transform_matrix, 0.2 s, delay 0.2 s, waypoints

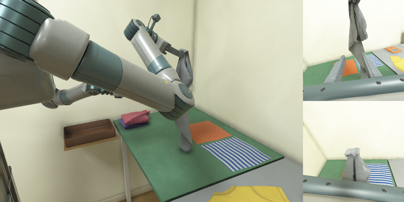R 690 6 1304, 91 5 -42, -8 -95 -29, 4. L 561 101 1125, 92 -36 -18, -37 -93 1, 52. Base. Camera 62 -746 1414, 50 80 -33, 84 -54 -3
right matrix: 0.413 -0.085 0.907 0.690 -0.302 -0.952 0.048 0.006 0.859 -0.294 -0.419 1.304; gripper: 0.004
left matrix: 0.166 -0.366 0.916 0.561 -0.058 -0.931 -0.361 0.101 0.984 0.006 -0.176 1.125; gripper: 0.052
base: 0.000 0.000 0.000

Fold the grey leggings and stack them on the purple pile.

right matrix: 0.507 -0.251 0.825 0.691 -0.491 -0.870 0.037 0.006 0.709 -0.423 -0.564 1.294; gripper: 0.000
left matrix: 0.138 -0.365 0.921 0.570 -0.055 -0.931 -0.361 0.091 0.989 -0.001 -0.148 1.117; gripper: 0.049
